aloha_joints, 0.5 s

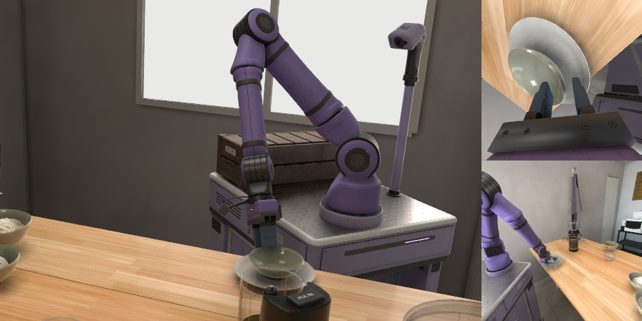R joints 130 41 52 143 -50 5 -120, 348 -443 972, 46 -6 -89, -88 11 -46, 36. Camera 1407 -1115 1513, -85 47 -25, 47 88 6
[2.269, 0.719, 0.908, 2.497, -0.875, 0.092, -2.100, 0.38]

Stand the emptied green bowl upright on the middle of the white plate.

[2.644, 0.727, 1.307, 2.496, -0.673, 0.361, -2.280, 1.00]
